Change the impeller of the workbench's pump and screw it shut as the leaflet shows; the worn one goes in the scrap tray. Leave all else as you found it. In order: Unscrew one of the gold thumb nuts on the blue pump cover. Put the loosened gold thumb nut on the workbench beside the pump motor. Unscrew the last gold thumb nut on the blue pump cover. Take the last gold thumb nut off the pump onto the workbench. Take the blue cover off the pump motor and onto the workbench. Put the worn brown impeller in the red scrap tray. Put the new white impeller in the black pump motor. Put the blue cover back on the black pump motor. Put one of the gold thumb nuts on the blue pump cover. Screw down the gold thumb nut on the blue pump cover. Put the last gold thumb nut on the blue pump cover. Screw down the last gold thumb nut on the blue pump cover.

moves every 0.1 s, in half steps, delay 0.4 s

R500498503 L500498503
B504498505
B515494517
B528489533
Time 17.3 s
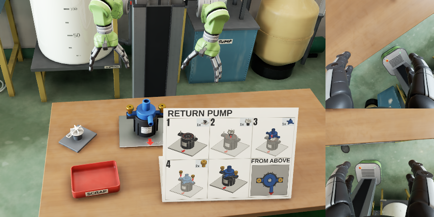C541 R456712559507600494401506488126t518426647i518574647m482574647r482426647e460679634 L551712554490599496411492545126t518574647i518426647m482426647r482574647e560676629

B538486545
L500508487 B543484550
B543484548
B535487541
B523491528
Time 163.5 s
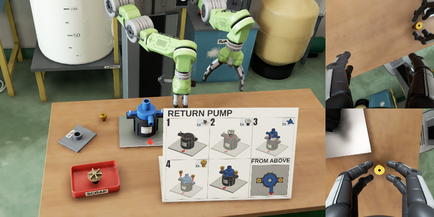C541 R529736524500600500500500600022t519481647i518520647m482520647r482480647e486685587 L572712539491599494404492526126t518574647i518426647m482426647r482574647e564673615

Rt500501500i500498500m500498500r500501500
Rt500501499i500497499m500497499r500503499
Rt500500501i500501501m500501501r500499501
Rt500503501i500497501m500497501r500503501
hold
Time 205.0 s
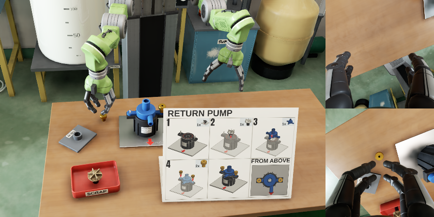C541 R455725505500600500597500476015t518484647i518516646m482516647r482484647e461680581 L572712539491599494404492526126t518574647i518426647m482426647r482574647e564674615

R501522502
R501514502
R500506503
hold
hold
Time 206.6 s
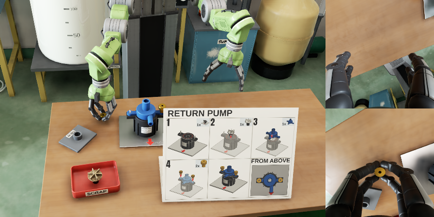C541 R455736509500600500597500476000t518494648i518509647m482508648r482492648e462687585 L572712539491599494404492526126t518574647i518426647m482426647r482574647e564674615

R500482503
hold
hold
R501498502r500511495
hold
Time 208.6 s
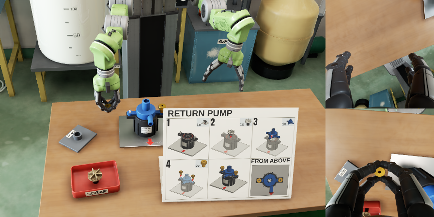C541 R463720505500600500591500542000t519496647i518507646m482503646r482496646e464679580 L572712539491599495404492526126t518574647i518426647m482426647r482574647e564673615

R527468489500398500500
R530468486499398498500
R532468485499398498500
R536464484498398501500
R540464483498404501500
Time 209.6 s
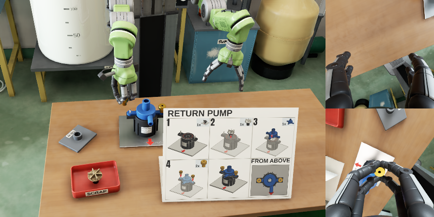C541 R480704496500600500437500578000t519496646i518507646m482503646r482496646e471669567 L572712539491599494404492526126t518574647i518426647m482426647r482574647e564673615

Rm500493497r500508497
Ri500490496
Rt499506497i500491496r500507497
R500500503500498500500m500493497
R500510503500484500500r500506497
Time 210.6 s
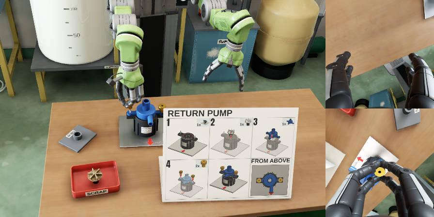C541 R483707494500600500427500568000t519496647i518508647m482503646r482496646e472671566 L572712539491599494404492526126t518574647i518426647m482426647r482574647e564673615

hold
Rt499507497i500490496m500492496r500508497
Ri500489496
Ri500488495m500491495r500509496
R500498503500508500500i500489495m500492496r500508496
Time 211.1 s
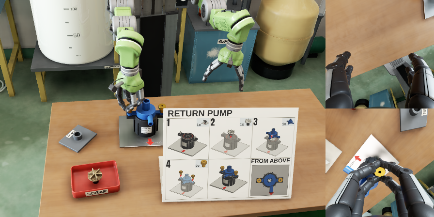C541 R483711494500600500422500563000t519496647i518508647m482503646r482497645e472673567 L572712539491599494404492526126t518574647i518426647m482426647r482574647e564673615

R500500503500548500500i500490495
R501500502500594500500i500489495
R500498503500616500500i500490496r500507497
R500498503500620500500t500508496i500489495m500490495r500508496
R500498503500620500500i500488495m500489495r500509496
R500498503500620500500i500487494r500510495
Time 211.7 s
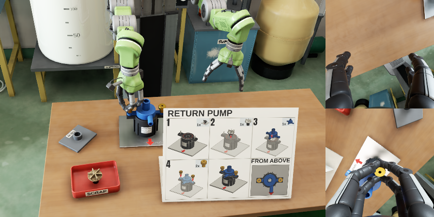C541 R483711494500600500449500586000t519496647i518507646m482504646r482498645e472672567 L572712539491599494404492526126t518574647i518426647m482426647r482574647e564673615

R500498503500620500500t499509495m500488494
R500498503500620500500t499509496m500489494
R500498503500620500500m500488494
R500498503500620500500i500486494r500511495e502488499
R501498502500620500500e502498496
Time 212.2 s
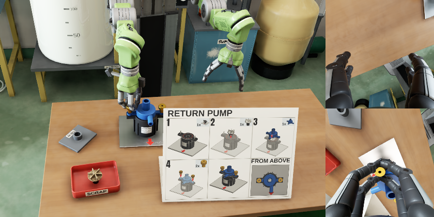C541 R483711494500600500555500583000t519496647i518507646m482504646r482497646e471665569 L572712539491599494404492526126t518574647i518426647m482426647r482574647e564673615

R501498502500620500500i500487494m500489494r500510495e502502496
R500498503500620500500t499508496i500489495m500490495r500509496e502502496
R500498503500622500500e500498497
R501498502500620500500t499509496i500488494m500489495r500510495e500498497
R501498502500620500500e500502497
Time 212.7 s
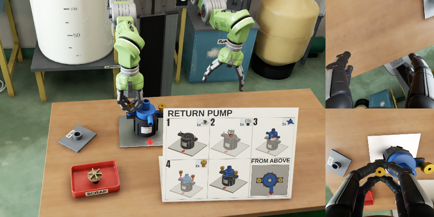C541 R483711494500600500600500498000t519496647i518507646m482504646r482497646e471662570 L572712539491599494404492526126t518574647i518426647m482426647r482574647e564673615

R501498502500622500500i500488495r500510495e500500497
R501498502500620500500e502500499
R503498503500620500500e502502499
R503500503500620500500t499508496i500489495m500491495r500509495e500500500
R501500502500620500500r500508496e500498500
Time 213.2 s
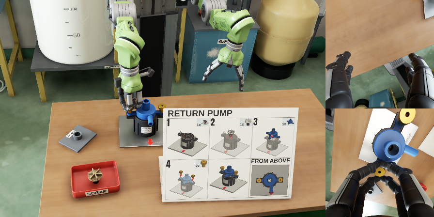C541 R482711494500600501531500405000t519496647i518507646m482503646r482497646e471662569 L572712539491599494404492526126t518574647i518426647m482426647r482574647e564673615

R501498502500622500500m500490495r500509496e502502499
R501498502498622501500t500510496i500487494m500488495r500511495e502502499
R501498502498620501500t500510495m500488494e502498499
R501498502500620500500t500509496i500488495m500490495r500509495e502500499
R501500502500612500500t499507497i500490496m500491496r500507497
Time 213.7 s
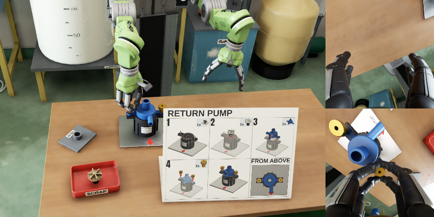C541 R482711494501600501436501423000t519496647i518507647m482503646r482497645e471662570 L572712539491599494404492526126t518574647i518426647m482426647r482574647e564673615

R501498502500570500500t499508496i500489495m500489495r500509496
R501498502500526500500
Rt499507496i500490495m500490495r500507496
hold
Ri500489495
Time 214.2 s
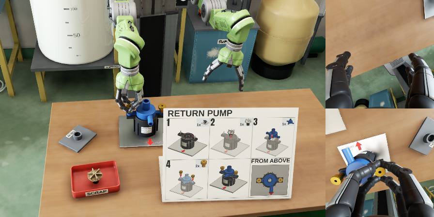C541 R483711494500600500402500521000t519496647i518507647m482504647r482498646e471660570 L572712539491599494404492526126t518574647i518426647m482426647r482574647e564673615

Rt500503498i500493497m500495497r500503498
R501496502t500496499i500501499m500503499r500495500
R501492502t500491500i500506500m500509500r500490501
R501486502500492500500i500507500m500510501r500488502
R500486503500450500500t499494501i500507501m500510502r500489502
R500490503500406500500i500504500m500507501r500494501
R500494503500386500500i500501500m500502500r500499500
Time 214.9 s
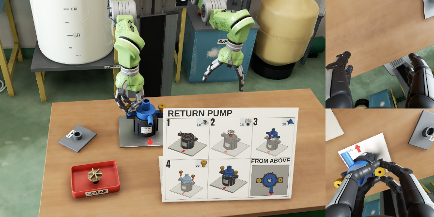C541 R483711494500600500403500523001t519492646i518509646m482507645r482494645e471660570 L572712539491599494404492526126t518574647i518426647m482426647r482574647e564673615

R500496503500380500500i500499500m500499500
R500498503500378500500r500502500
R500500503500380500500m500498500
R500498503500380500500
R500498503500380500500
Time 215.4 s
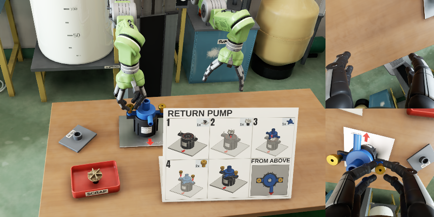C541 R483709494500600500410500456013t518486647i518515646m482516647r482485647e472661569 L572712539491599494404492526126t518574647i518426647m482426647r482574647e564673615

R500498503500380500500
R500500503500380500500e502504493
R500500503500380500500e502496496
R500498503500380500500e502496496
R500498503500380500500e502498496
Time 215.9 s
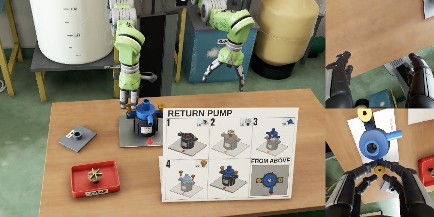C541 R483709494500600500513500401012t518486647i518514647m482514647r482486647e472667568 L572712539491599494404492526126t518574647i518426647m482426647r482574647e564673615

R501498502500380500500
R501498502500380500500e500500497 Le500502497
R500500503500380500500e503496497
R501498504500380500500e500498497
R501498504500380500500e502498499 Le500502497
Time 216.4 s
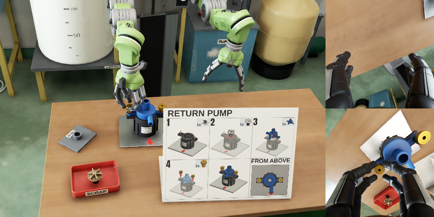C541 R482709494500600500591500458011t518486647i518513646m482514647r482486647e472667568 L572712539491599494404492526126t518574647i518426647m482426647r482574647e564673615

R500498503498380501500
R500498503500380500500
R500498503500380500500
R501498502500380500500
R500506503500380500500
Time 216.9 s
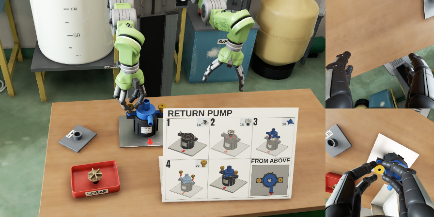C541 R483709494500600500577500564011t518486647i518513647m482512646r482486647e472667568 L572712539491599494404492526126t518574647i518426647m482426647r482574647e564674615

R500510503499380498500
R500510503499380498500
R500506503498388501500
R500502503498430501500
hold
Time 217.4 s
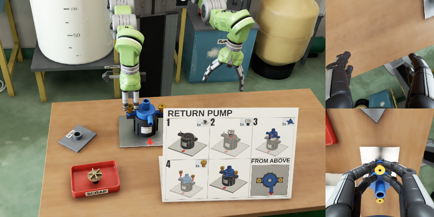C541 R483710494500600500476500597011t518486647i518513647m482513647r482486647e472672566 L572712539491599494404492526126t518574647i518426647m482426647r482574647e564674615

hold
hold
Rt500506500i500495500m500495500r500505500
R500500503500500500500
Rt500506500i500495500m500495500r500506500
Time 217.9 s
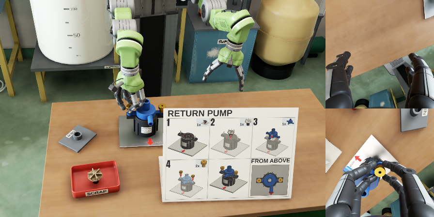C541 R483711494500600500422500563011t518486647i518513647m482513647r482486647e472677566 L572712539491599494404492526126t518574647i518426647m482426647r482574647e564674615

Rt500506500i500495500r500506500
R503496503500528500500i500495500m500500499r500506500
R503498503500574500500t500505498i500493497m500492497r500507497
R500498503500608500500t500510495i500486494m500485494r500514493
R500498503500618500500t500513493i500482490m500480491r500518490
R500498503500620500500i500482491r500517491
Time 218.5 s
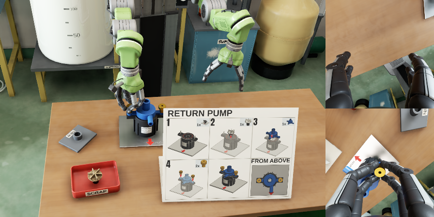C541 R483711494500600500422500563000t518492647i518509647m482510647r482491647e472677566 L572712539491599494404492526126t518574647i518426647m482426647r482574647e564674615

R501496504500620500500m500483492
R500496503500620500500
R501498502500620500500
R501496502500620500500
R503496503500620500500
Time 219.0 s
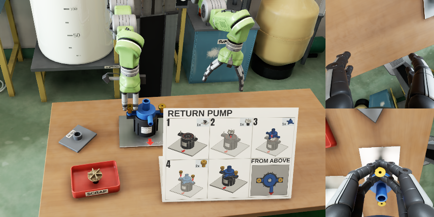C541 R483711494500600500513500599000t519495646i518506646m482506646r482495646e472670568 L572712539491599494404492526126t518574647i518426647m482426647r482574647e564674615

R501498502500620500500
R501498502500620500500
R501496502500620500500e500486500
R501496502500620500500e502496499
R501496502500622500500e500500497
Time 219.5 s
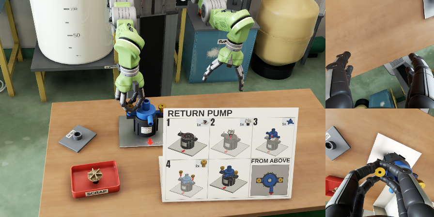C541 R482711494500600500591500541000t519495646i518506646m482506646r482495646e471665569 L572712539491599494404492526126t518574647i518426647m482426647r482574647e564674615

R501498502500620500500e500500497
R501498502500620500500e500500497
R501496502500622500500e500500497
R501496502500620500500e500500497
R501498502500620500500e502500499
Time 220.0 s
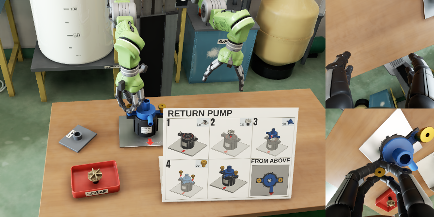C541 R483711494500600501569500427000t519495647i518506646m482506646r482495646e471661570 L572712539491599494404492526126t518574647i518426647m482426647r482574647e564674615

R501498502498620501500e502500499
R501496502498620501500e502500499
R501496502500620500500e500500497
R501498502499620498500e500500497
R501498502500622500500e502500499
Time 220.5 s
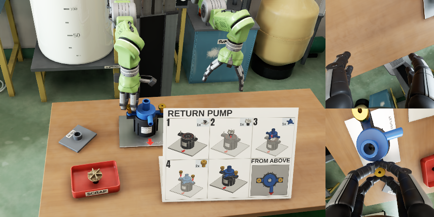C541 R483712494500600501465501406000t519495647i518506646m482506646r482495646e471661570 L572712539491599494404492526126t518574647i518426647m482426647r482574647e564674615

R501496502500622500500e502498499
R501496502500594500500
R501498502498546501500
Ri500483492
hold
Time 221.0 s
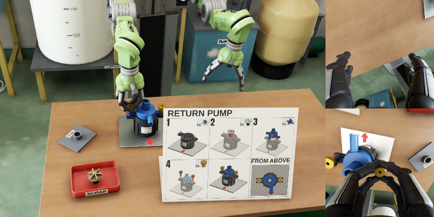C541 R483712494500600500402500480000t519495646i518506646m482506646r482495646e471661570 L572712539491599494404492526126t518574647i518426647m482426647r482574647e564674615

hold
R500496503t500510495i500485493m500485493r500514493
R500494503t500503497i500494496m500494496r500505496
R501490502t500495499i500504499m500504499r500495499
R501486502500492500500t500492500i500508500m500508500r500492500
R500484503500450500500m500508501e501508492 Le500498497
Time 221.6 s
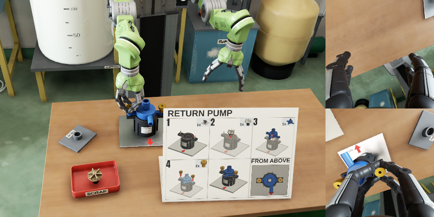C541 R483712494500600500403500523000t519495646i518506647m482506646r482495646e471661570 L572712539491599494404492526126t518574647i518426647m482426647r482574647e564674615

R500488503500406500500i500506501m500506501r500494501
R500494503500384500500i500502501m500502501r500498501
R500496503500380500500i500501500r500499500
R500500503500378500500
R500500503500378500500
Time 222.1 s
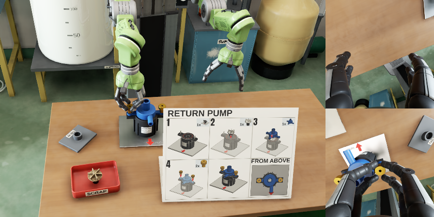C541 R483709494500600500400500508008t519488646i518512646m482512646r482488646e471661570 L572712539491599494404492526126t518574647i518426647m482426647r482574647e564673615

R500498503500380500500
R500498503500382500500e501504494
R500498503500382500500
R500498503500380500500e501502494
R500500503500378500500e502498496
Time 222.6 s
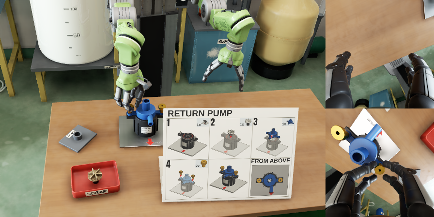C541 R483709494500600500449500414011t519486646i518514647m482514647r482486646e472666569 L572712539491599494404492526126t518574647i518426647m482426647r482574647e564673615

R500498503500380500500
R500498503500380500500e503500495
R501498502500380500500e503498495
R501498502500380500500e503498497
R501500504498380501500e503502497
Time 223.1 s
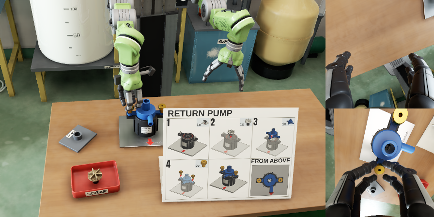C541 R483709494500600500555500416011t519486646i518514647m482514647r482486646e472667568 L572712539491599494404492526126t518574647i518426647m482426647r482574647e564673615

R501498504498380501500e503502497
R501498504500380500500e503502497
R500498503500380500500e502498496
R500500503500380500500e503498497
R501498502500378500500e503500497
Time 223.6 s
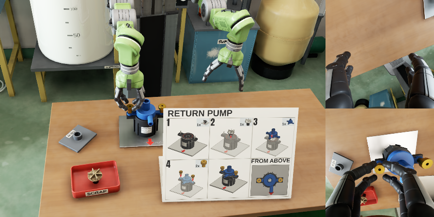C541 R483709494500600500599500513011t519486646i518514646m482514647r482486646e472667568 L572712539491599494404492526126t518574647i518426647m482426647r482574647e564673615

R501498502500378500500e500502497
R500504503498380501500e500506500
R500510503498380501500
R500510503500380500500
R500506503500390500500
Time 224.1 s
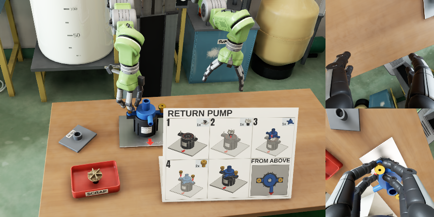C541 R483709494500600500531500595011t519486646i518514646m482514647r482486646e472667568 L572712539491599494404492526126t518574647i518426647m482426647r482574647e564673615

R500504503500430500500
R500500503499474498500
hold
hold
Rt500502500i500498500m500497500r500502500
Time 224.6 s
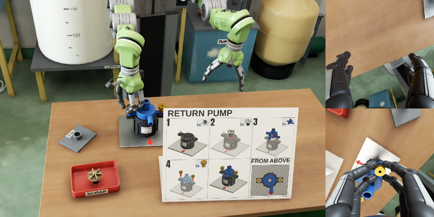C541 R483711494500600500430500571011t519486646i518514646m482514647r482486646e472672567 L572712539491599494404492526126t518574647i518426647m482426647r482574647e564673615

Rt500505500i500496500m500495500r500504500
Ri500495500m500495500r500504500
Rt500505500i500495500m500494500r500505500
Rt500505500i500495500m500494499r500505500
Ri500495500m500494499r500505500
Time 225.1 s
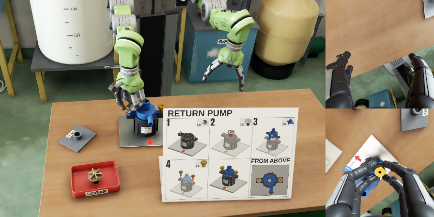C541 R483711494500600500422501562010t519487646i518513646m482513647r482487646e472673567 L572712539491599494404492526126t518574647i518426647m482426647r482574647e564673615

R501500502500508500500t500501499i500498499m500497498r500502499
R501500502500550500500t500506497i500491496m500490496r500509496
R500498503500594500500t500510495i500485493m500484493r500514493
R500498503500616500500t500512495i500482492m500481491r500517492
R501498502500620500500i500483492
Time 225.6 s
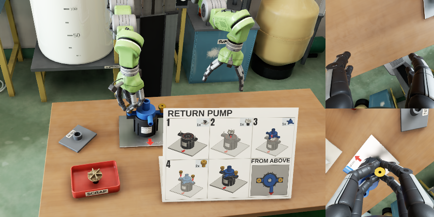C541 R483711494500600500423500564000t519494647i518508647m482507647r482492647e472672567 L572712539491599494404492526126t518574647i518426647m482426647r482574647e564673615

R501498502500620500500
R500498503500620500500
R501498502500620500500
R501498502500620500500
R501498502500620500500e500484500
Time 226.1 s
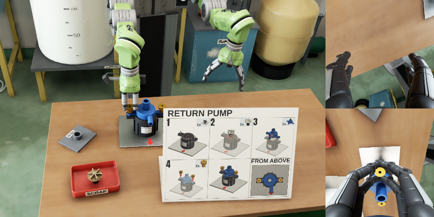C541 R483711494500600500514500599000t519495646i518506646m482505646r482494646e472667569 L572712539491599494404492526126t518574647i518426647m482426647r482574647e564673615

R501498502500620500500e500496497
R501498502500620500500e500500497
R501498502500620500500e500500497
R500498503500620500500e500498497
R500498503500620500500e500500497
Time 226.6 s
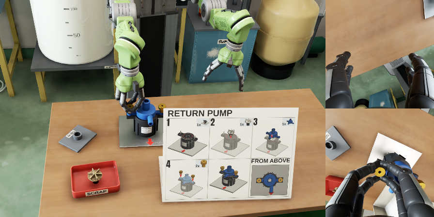C541 R483712494500600500595500530000t519495646i518506646m482505646r482494646e471662570 L572712539491599494404492526126t518574647i518426647m482426647r482574647e564673615

R501498502500620500500e500500497
R501498502500620500500e500500497
R500498503500622500500e499500498
R500498503500622500500e500502500
R501498502500620500500e500500500
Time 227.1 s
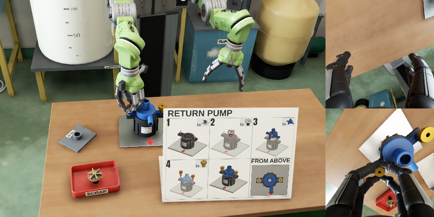C541 R483712494500600500577501436000t519495646i518506646m482505646r482494646e471662570 L572712539491599494404492526126t518574647i518426647m482426647r482574647e564673615

R501498502498620501500e500500500
R501498502498622501500i500484492r500515493e500502500
R501498502500620500500e500502500
R501498502499620498500e500500500
R501498502500620500500e500500500
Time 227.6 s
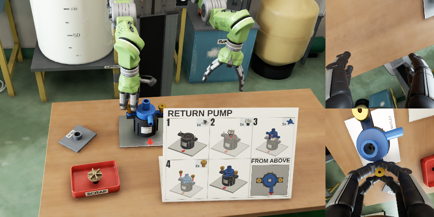C541 R482712494500600501464500407000t519495646i518506646m482505646r482494646e471662570 L572712539491599494404492526126t518574647i518426647m482426647r482574647e564673615

R501498502500620500500
R501498502500612500500e502496499
R501498502498572501500
hold
R501498502500504500500
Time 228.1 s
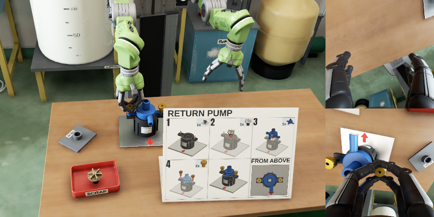C541 R482712494500600500402500480000t519495646i518506646m482505646r482494646e471662570 L572712539491599494404492526126t518574647i518426647m482426647r482574647e564673615

hold
hold
R501496502
R501494502t499506496i500489494m500489494r500510495
R501490502t499498499i500500498m500500498r500500499
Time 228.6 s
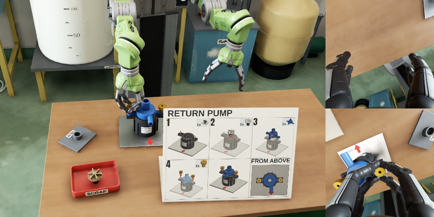C541 R483712494500600500403500524000t519495646i518506646m482505646r482494646e471661570 L572712539491599494404492526126t518574647i518426647m482426647r482574647e564673615

R501486502500490500500t499492500i500507500m500508500r500493500
R501484502500448500500t500492501r500492501
R500486503500404500500t500493501i500506501m500507501r500493501
R500494503500384500500t500497501m500505501
R500498503499380498500t500499500m500502500r500499500
R500498503500380500500
R500498503500380500500m500499500
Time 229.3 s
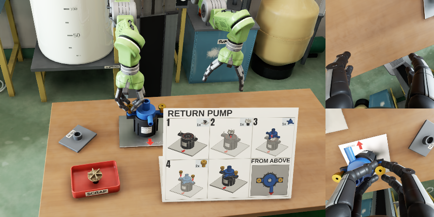C541 R483709494500600500400500498008t518488646i518512646m482512646r482488646e471660570 L572712539491599494404492526126t518574647i518426647m482426647r482574647e564673615

R500498503500380500500
R500500503500380500500
R500498503500380500500e499506496
R500498503500380500500
R500498503500380500500e503502495
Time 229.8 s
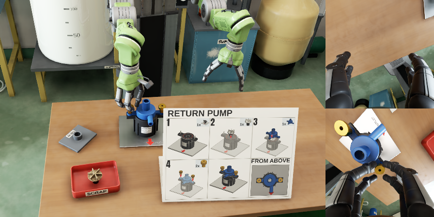C541 R483709494500600500458500409011t518486647i518514647m482514647r482486647e472665569 L572712539491599494404492526126t518574647i518426647m482426647r482574647e564673615

R501500502500380500500e502498496
R501498502500380500500e502496496
R500498503500380500500e500500497
R500498503500380500500e500500497
R501500504500380500500e502500499
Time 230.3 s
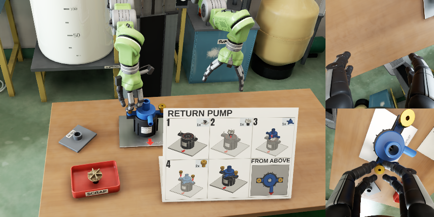C541 R483709494500600500572500430011t518486647i518514647m482514647r482486647e472667568 L572712539491599494404492526126t518574647i518426647m482426647r482574647e564673615

R503498503500380500500e503500497
R500498503498380501500e503500497
R500498503498380501500
R501498504500380500500e503504497
R501498502500378500500e502496499 Le500500497
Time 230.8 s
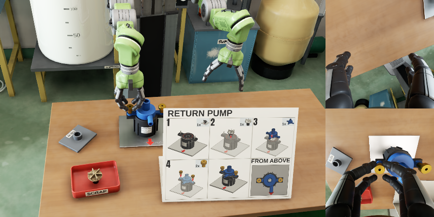C541 R483709494500600501597500524011t518486647i518514646m482514647r482486647e472667568 L572712539491599494404492526126t518574647i518426647m482426647r482574647e564673615

R501500502500380500500e502498499
R500506503500380500500
R500510503500380500500e502516499
R500510503499380498500e500514500
R500508503499388498500e500520497 Le500500497
